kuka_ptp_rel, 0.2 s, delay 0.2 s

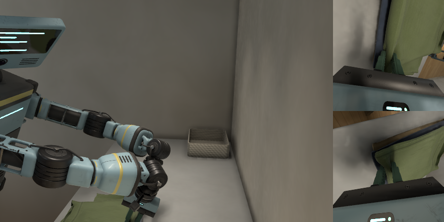R joints 95 4 -86 36 100 -92 -58, 561 -61 55, -37 20 -91, -93 -3 37, 18. L joints 92 15 -79 50 -85 93 -53, 555 117 57, -36 -22 -91, -93 -2 37, 18. Torso joints 454. Base. Camera 746 -1281 682, -6 98 -20, 100 7 3

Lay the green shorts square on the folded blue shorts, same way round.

R: PTP_REL {A1 0.27, A2 -0.24, A3 0.01, A4 -0.31, A5 -0.22, A6 0.07, A7 -0.06}
R: GRIP(19.8)
L: PTP_REL {A1 0.34, A2 -0.28, A3 0.03, A4 -0.59, A5 -0.03, A6 0.16, A7 -0.25}
L: GRIP(22.3)
